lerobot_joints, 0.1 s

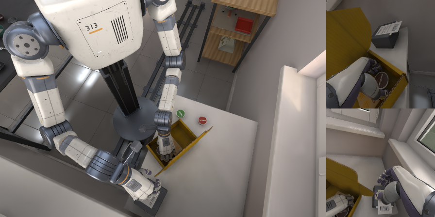R joints 27 24 -20 107 35 -80 32, 576 -136 259, -3 35 -94, 100 8 0, 26, tips 15 26 124, 21 67 125, 4 68 125, -13 68 122, -28 70 109. L joints 15 10 -49 88 5 -55 35, 478 -35 27, -5 -13 -99, -95 32 0, 63, tips 15 -7 124, 22 -85 126, 4 -85 126, -13 -85 122, -27 -88 109. Torso joints 875. Base. Camera 609 -113 923, -33 23 -91, 57 82 0
{"right_j1.pos": 26.8, "right_j2.pos": 23.8, "right_j3.pos": -20.5, "right_j4.pos": 107.0, "right_j5.pos": 35.3, "right_j6.pos": -80.0, "right_j7.pos": 31.8, "right_grip.pos": 27, "right_thumb_x.pos": 15.2, "right_thumb_y.pos": 26.2, "right_thumb_z.pos": 124.4, "right_index_x.pos": 21.1, "right_index_y.pos": 67.0, "right_index_z.pos": 125.1, "right_middle_x.pos": 3.7, "right_middle_y.pos": 67.5, "right_middle_z.pos": 125.2, "right_ring_x.pos": -12.9, "right_ring_y.pos": 67.6, "right_ring_z.pos": 122.0, "right_little_x.pos": -28.0, "right_little_y.pos": 70.3, "right_little_z.pos": 109.3, "left_j1.pos": 15.1, "left_j2.pos": 10.1, "left_j3.pos": -48.7, "left_j4.pos": 88.1, "left_j5.pos": 4.6, "left_j6.pos": -55.2, "left_j7.pos": 35.4, "left_grip.pos": 66, "left_thumb_x.pos": 15.3, "left_thumb_y.pos": -7.4, "left_thumb_z.pos": 124.3, "left_index_x.pos": 21.6, "left_index_y.pos": -85.3, "left_index_z.pos": 125.8, "left_middle_x.pos": 4.0, "left_middle_y.pos": -85.5, "left_middle_z.pos": 125.5, "left_ring_x.pos": -12.6, "left_ring_y.pos": -84.8, "left_ring_z.pos": 121.8, "left_little_x.pos": -27.3, "left_little_y.pos": -88.3, "left_little_z.pos": 109.3, "t1.pos": 874.5, "forward.pos": 0.0, "left.pos": 0.0, "turn_left.pos": 0.0}

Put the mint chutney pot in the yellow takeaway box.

{"right_j1.pos": 26.8, "right_j2.pos": 23.8, "right_j3.pos": -20.5, "right_j4.pos": 107.0, "right_j5.pos": 35.3, "right_j6.pos": -80.0, "right_j7.pos": 31.8, "right_grip.pos": 27, "right_thumb_x.pos": 15.4, "right_thumb_y.pos": 26.5, "right_thumb_z.pos": 123.8, "right_index_x.pos": 21.0, "right_index_y.pos": 67.0, "right_index_z.pos": 125.1, "right_middle_x.pos": 3.7, "right_middle_y.pos": 66.9, "right_middle_z.pos": 124.9, "right_ring_x.pos": -12.9, "right_ring_y.pos": 67.5, "right_ring_z.pos": 122.0, "right_little_x.pos": -28.0, "right_little_y.pos": 70.2, "right_little_z.pos": 109.3, "left_j1.pos": 15.4, "left_j2.pos": 10.5, "left_j3.pos": -48.0, "left_j4.pos": 92.4, "left_j5.pos": 5.0, "left_j6.pos": -59.5, "left_j7.pos": 35.6, "left_grip.pos": 72, "left_thumb_x.pos": 15.3, "left_thumb_y.pos": -2.4, "left_thumb_z.pos": 124.3, "left_index_x.pos": 20.6, "left_index_y.pos": -91.3, "left_index_z.pos": 125.8, "left_middle_x.pos": 4.0, "left_middle_y.pos": -91.5, "left_middle_z.pos": 125.5, "left_ring_x.pos": -12.6, "left_ring_y.pos": -91.8, "left_ring_z.pos": 121.8, "left_little_x.pos": -27.3, "left_little_y.pos": -92.3, "left_little_z.pos": 108.3, "t1.pos": 874.6, "forward.pos": -0.1, "left.pos": 0.1, "turn_left.pos": 0.0}
